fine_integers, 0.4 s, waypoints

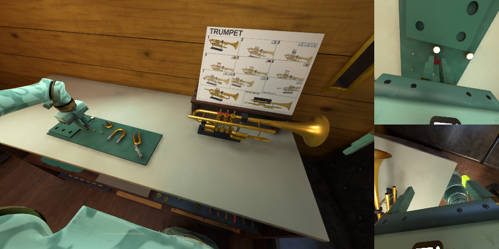R 360 -360 240, -1 0 -100, -87 -50 1, 110. L 428 624 33, 1 0 -100, 100 -4 1, 14. Base. Head 15 48. Camera 146 21 523, 65 17 -74, 26 -97 0
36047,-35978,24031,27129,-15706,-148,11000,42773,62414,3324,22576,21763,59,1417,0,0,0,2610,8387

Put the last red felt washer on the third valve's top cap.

36055,-36006,24024,27134,-15707,-145,11000,45264,47768,8691,22469,21875,-97,1007,4,9,-1,2580,8394
